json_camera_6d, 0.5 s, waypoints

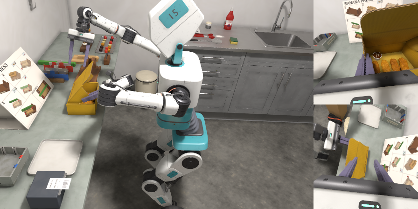R -426 -223 1321, -23 94 24, -96 -17 -24, 65. L -394 -28 1346, -92 36 16, -10 -60 80, 2. Base. Camera 1750, 8 -81 -59
{"right": {"position": [-0.426, -0.223, 1.321], "rotation": [0.184, 0.287, -0.940, -0.956, -0.171, -0.239], "gripper": 0.065}, "left": {"position": [-0.394, -0.028, 1.346], "rotation": [-0.385, -0.715, -0.584, -0.101, -0.597, 0.796], "gripper": 0.002}, "base": [0.000, 0.000, 0.000]}

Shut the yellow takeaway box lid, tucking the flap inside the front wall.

{"right": {"position": [-0.407, -0.213, 1.331], "rotation": [0.189, 0.288, -0.939, -0.950, -0.190, -0.249], "gripper": 0.065}, "left": {"position": [-0.395, -0.028, 1.347], "rotation": [-0.382, -0.714, -0.588, -0.100, -0.600, 0.794], "gripper": 0.000}, "base": [0.000, 0.000, 0.000]}
